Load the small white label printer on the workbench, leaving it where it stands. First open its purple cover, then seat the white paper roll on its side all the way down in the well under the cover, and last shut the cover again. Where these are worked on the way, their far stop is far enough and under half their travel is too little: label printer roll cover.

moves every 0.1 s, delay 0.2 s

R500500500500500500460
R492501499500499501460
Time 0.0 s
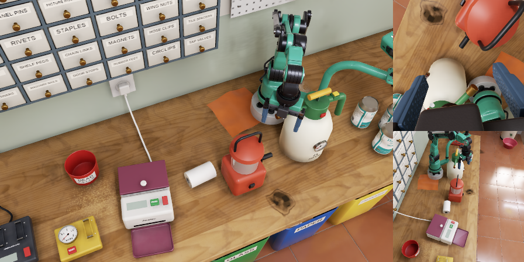C554 R551709405500600500407500537076

R479503497499496502460
R463504494498494504460
R450505492497492505476
R443507491497491506500
R441508491497490507500
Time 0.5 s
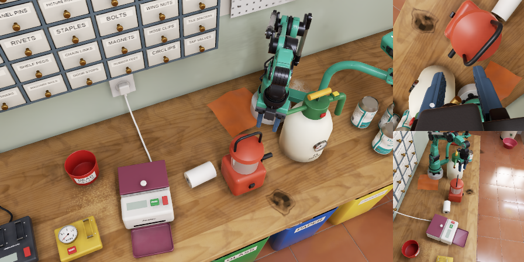C554 R539710403496600498405497531027

R441511491496490507500
R443516491496490507500
R446523491497491506500
R448530491497492506500
R450533492497492506500
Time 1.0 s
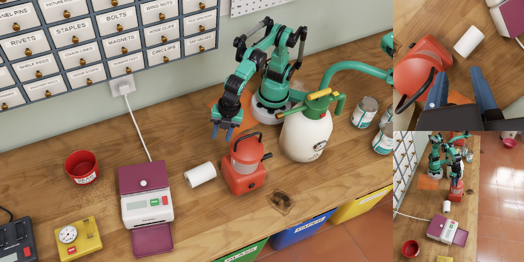C554 R509717399486599490402488514026

R451533492497492506500
R452533492497492506500
R451534492497492506500
R451533492497492505500
R452533492497492505500
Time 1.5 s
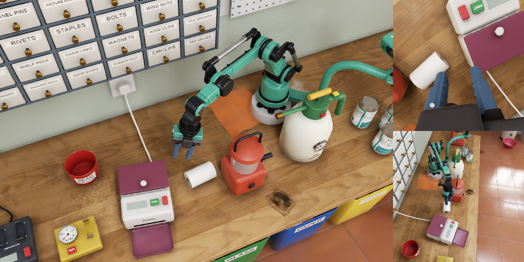C554 R482734394478596482402478500026

R460529493498493505500
R469522495498495504500
R481515496499497502500
R491510497
R496506498
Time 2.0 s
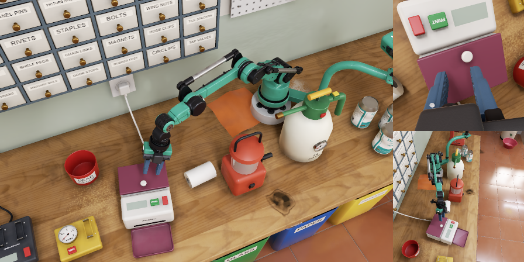C554 R461749391474593475405470489026

hold
hold
R500501500499500500500
R496504501494499499500
R493509501490498498500
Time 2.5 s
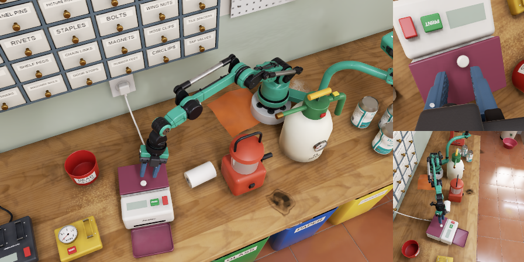C554 R459752390474593475405470489026

R492515498491498498500
R492518495494499499500
R494516494497499500500
R496512495
R498507497
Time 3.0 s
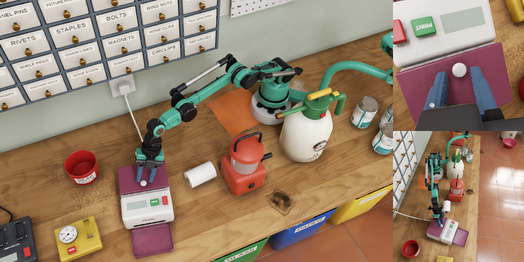C554 R456758389476590463405471490026

R499503499
hold
R500501499499500500489
hold
hold
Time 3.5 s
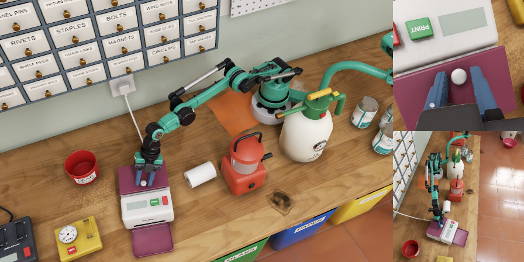C554 R455761388477590462405471490027

hold
hold
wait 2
R500501500
R500496501
R499488503500501501500
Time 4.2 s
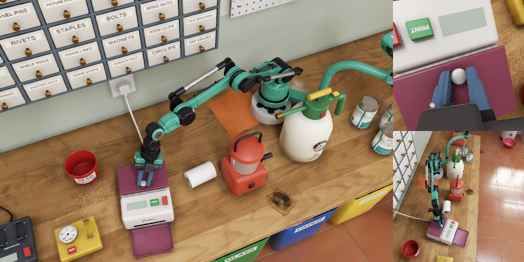C554 R455761388476589461405471490017

R498481508500501502500
R497475513500501503500
R496475519500501503500
R495478522499501503500
R494482526499501503500
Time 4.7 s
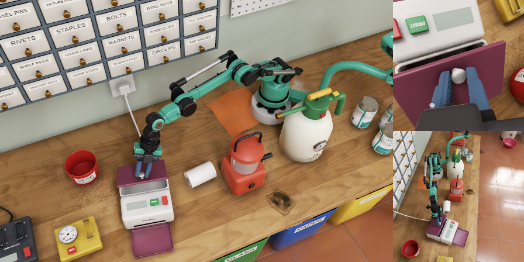C554 R454752392473588462406468492017

R494487529499501503500
R494493529500501503500
R494498527500501503500
R495501522500501502500
R496503517500501501497
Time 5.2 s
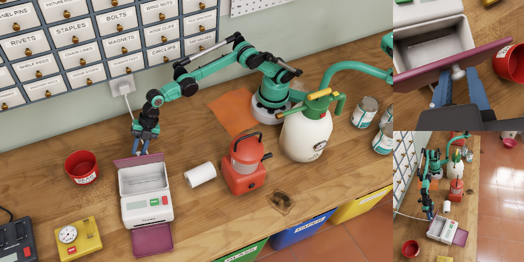C554 R451744406467586461408462494018

R497503511500500501512
hold
R499502501
hold
hold
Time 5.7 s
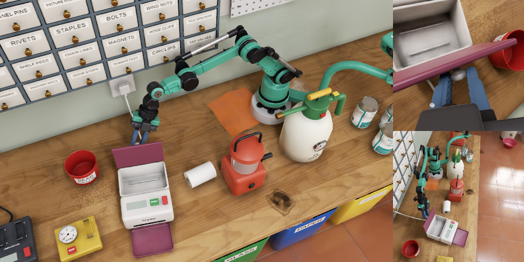C554 R450745413465585460408460495027

hold
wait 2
R504491506
R507482511
R509477512
R510475508500501499500
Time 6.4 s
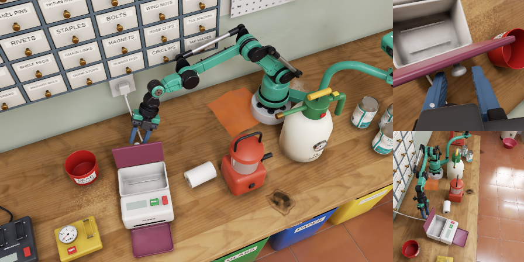C554 R451743415465585461408460495030

R514476493499505497500
R518480480497511493500
R525496483495516489500
R533512492493521486540
R538524502493523484540
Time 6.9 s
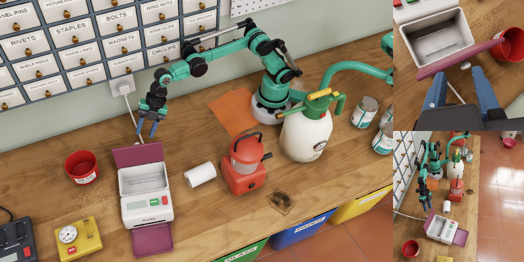C554 R458731412467587462406467506030

R540530508493523483540
R539531508493523483540
R538529505493523483500
R538527502493523484500
R538526500493523484500
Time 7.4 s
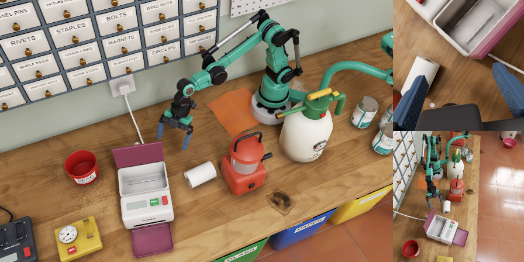C554 R478745414477590462412498548076

R538525498493523483500
R537524498494522483500
R530520499495519486500
R523517499496515490500
R514514499497509494500
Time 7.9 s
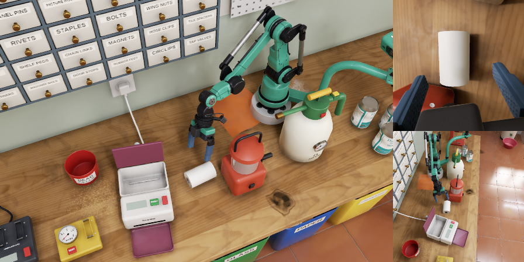C554 R496757413486590459439525575076

R505510500
R501506500
hold
hold
hold
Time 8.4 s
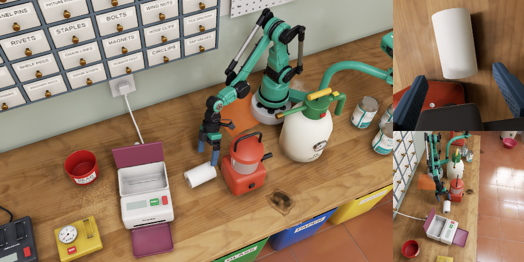C554 R503764413489589456454534582076

R499508496
R498517491
R498524488500501500500
R498525487
R498521490
R498514494
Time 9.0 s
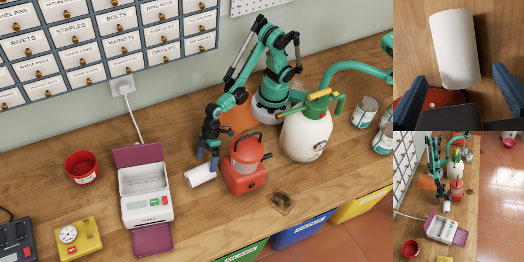C554 R503771410489589456454534582076

R499507496
R499503498500500500471
hold
hold
hold
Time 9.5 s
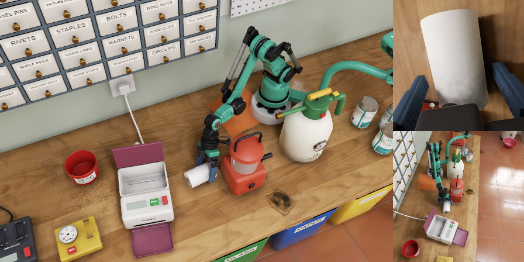C554 R502777406489589457454534582076

hold
hold
R500498500
R500487500
R497475499
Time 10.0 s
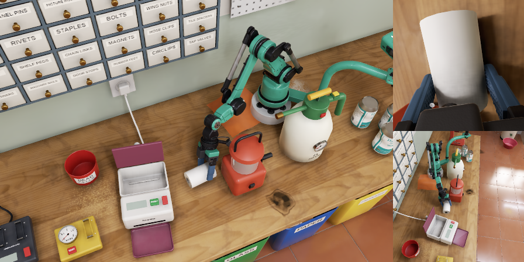C554 R502778406489589457454534582055

R487463497503503501500
R476456493506506502500
R467460487509508503500
R459468481511509505500
R452480479512511506500
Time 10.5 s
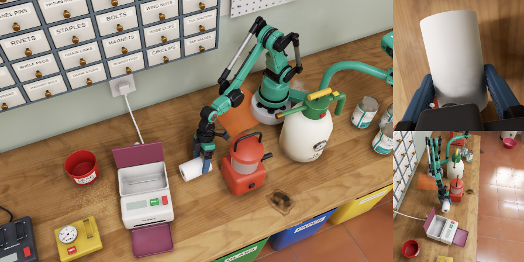C554 R496763405486591461457530585055

R446490481513512506500
R447496487511511505500
R451499494509509504500
R461504499506506503500
R475510501503503502500
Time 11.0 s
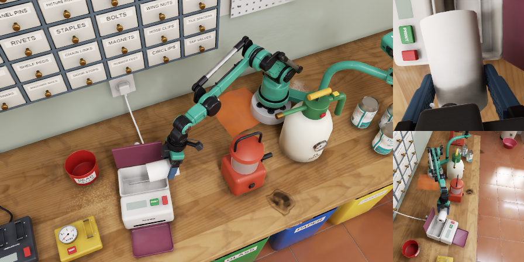C554 R471753396473595486473507596055

R488511501
R495506500
hold
hold
R500502500
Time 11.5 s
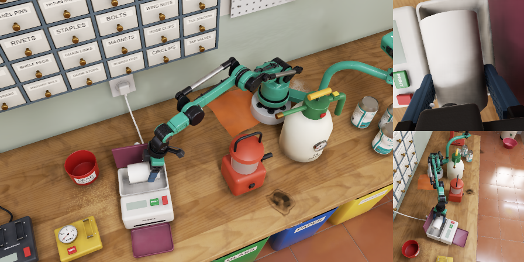C554 R459756396470595493479500598055

R500509502
R500518503
R500527503
R500532501
R500530500
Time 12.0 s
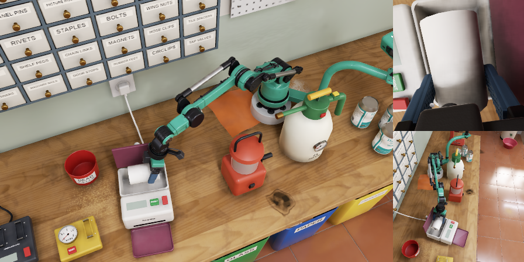C554 R459760397470595493479500598055

R500526500
R500519500
R500513500
R500507500
R500503500500500500510
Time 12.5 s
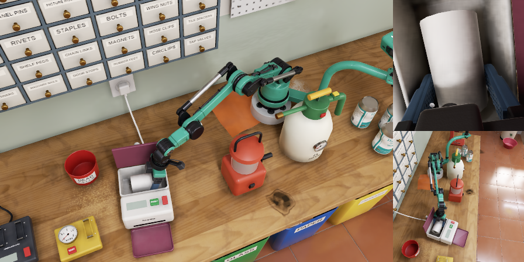C554 R459775397470595493479500598055

R500501500500500500504
hold
hold
hold
hold
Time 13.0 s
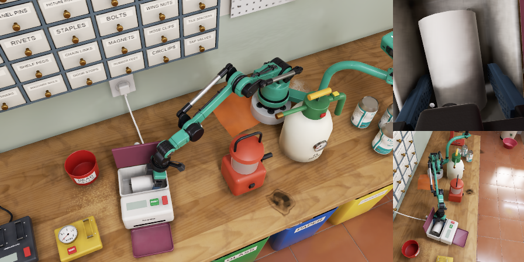C554 R459776397470595493479500598064

hold
hold
hold
R500487500
R500471500
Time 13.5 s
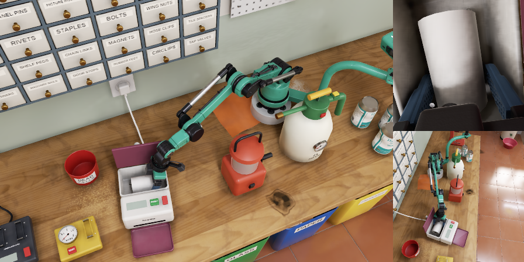C554 R459777397470595493479500598059

R500457499498500501500
R499449498496500501460
R499443498492500502460
R499439498488500503460
R500442503487501504500
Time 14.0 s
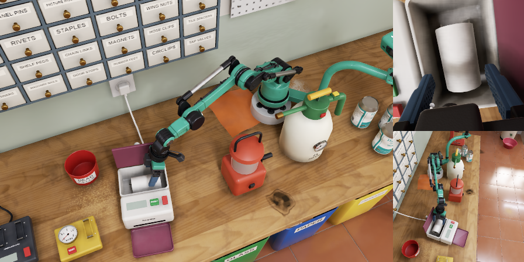C554 R459760396469595491479503598059

R500449512488501503500
R501469526492500502460
R502488539497500501500
R502502543
R501509538
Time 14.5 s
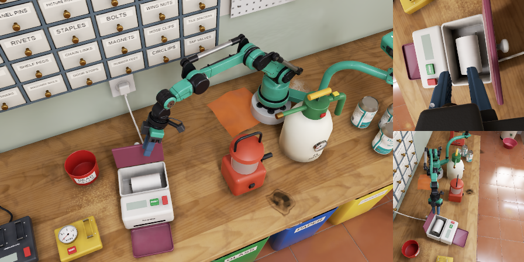C554 R459733402465590473479521596019

R496517522
R492524505
R493523489
R496518479
R501511470
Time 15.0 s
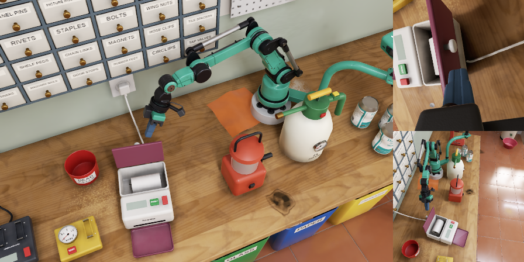C554 R458739416464589473479521596000

R506506466
R508510464
R508516466
R506523471
R505527476
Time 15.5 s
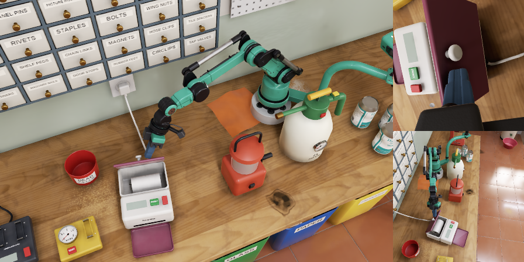C554 R459746401464589473479520596000

R504525483
R503522489
R501517495
R501513497
R500507499
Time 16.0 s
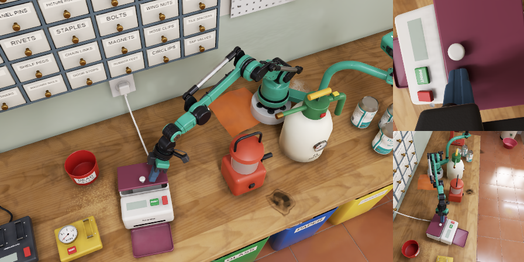C554 R461759390464589473479521596000

R501500500
R503486502
R506471504500500500540
R507464505500500500540
R506466505500500500540
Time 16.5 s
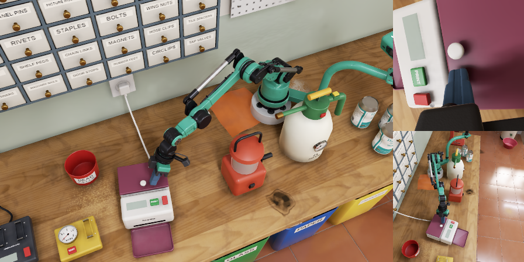C554 R462761389464589473479521596000

R504479503500500500540
R501493501500500500540
R500499500500500500540
R500500500500500500538
hold
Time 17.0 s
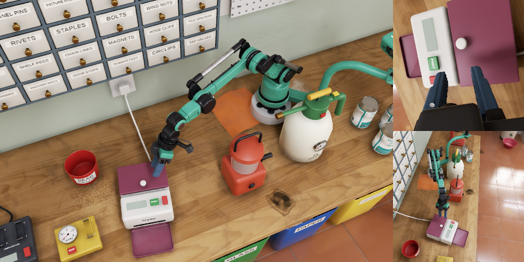C554 R465747391464589473479521596038

hold
hold
hold
hold
hold
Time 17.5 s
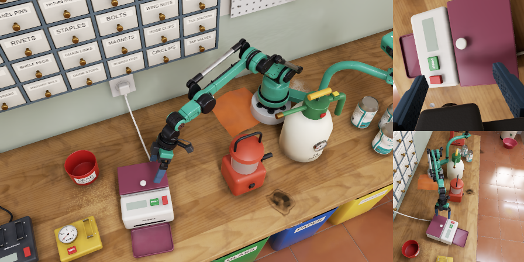C554 R465747391464589473479521596076

hold
hold
hold
hold
hold
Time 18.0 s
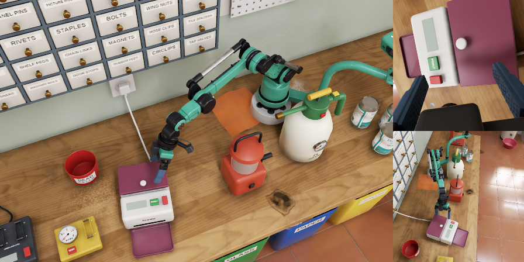C554 R465747391464589473479521596076

done
